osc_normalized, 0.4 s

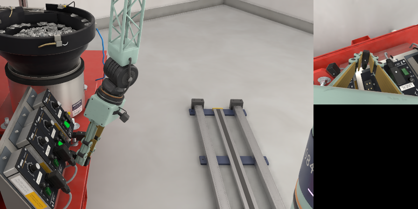R 649 -557 316, 38 10 -92, 36 90 24, 25. Base. Camera 477 590 1179, -5 -87 -49, -100 4 4

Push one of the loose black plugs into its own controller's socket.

[-0.028, 0.046, 0.006, 0.444, -0.144, -0.384, 1.00, 0.000, 0.000, 0.000]
